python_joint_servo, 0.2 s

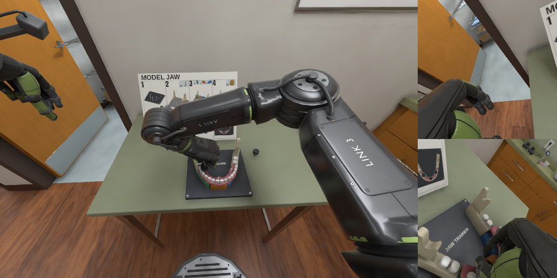R joints 104 -1 -102 95 -84 114 -10, 399 -6 958, 2 -1 -100, 22 -98 1, 0, tips 24 43 118, 16 68 125, 7 44 67, -10 41 58, -22 40 53. L joints 131 70 -96 112 79 -102 66, 435 370 1156, 1 1 -100, -86 -50 -2, 40, tips 15 -19 125, 24 -74 126, 6 -74 125, -10 -40 66, -22 -39 59. Torso joints 383. Base. Head -3 44. Camera 108 -4 1355, 71 -3 -70, -5 -100 0
right.servo_j([1.818, -0.019, -1.776, 1.656, -1.465, 1.992, -0.172])
right.gripper.move(0.000)
right.move_thumb(0.024, 0.043, 0.118)
right.move_index(0.016, 0.068, 0.125)
right.move_middle(0.007, 0.044, 0.067)
right.move_ring(-0.010, 0.041, 0.058)
right.move_little(-0.022, 0.040, 0.053)
left.servo_j([2.284, 1.222, -1.671, 1.962, 1.374, -1.774, 1.143])
left.gripper.move(0.040)
left.move_thumb(0.015, -0.019, 0.125)
left.move_index(0.024, -0.074, 0.126)
left.move_middle(0.006, -0.074, 0.125)
left.move_ring(-0.010, -0.040, 0.066)
left.move_little(-0.022, -0.039, 0.059)
torso.move(0.383)
base.move(0.000, 0.000, 0.000)
head.move(-0.046, 0.771)

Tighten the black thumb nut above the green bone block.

right.servo_j([1.812, -0.027, -1.775, 1.664, -1.458, 1.982, -0.172])
right.gripper.move(0.038)
right.move_thumb(0.005, 0.001, 0.123)
right.move_index(0.016, 0.069, 0.126)
right.move_middle(0.007, 0.044, 0.073)
right.move_ring(-0.010, 0.041, 0.063)
right.move_little(-0.021, 0.039, 0.058)
left.servo_j([2.284, 1.219, -1.672, 1.960, 1.374, -1.774, 1.144])
left.move_index(0.024, -0.075, 0.126)
left.move_middle(0.006, -0.075, 0.126)
left.move_ring(-0.010, -0.041, 0.066)
left.move_little(-0.022, -0.040, 0.059)
base.move(0.000, 0.000, 0.001)
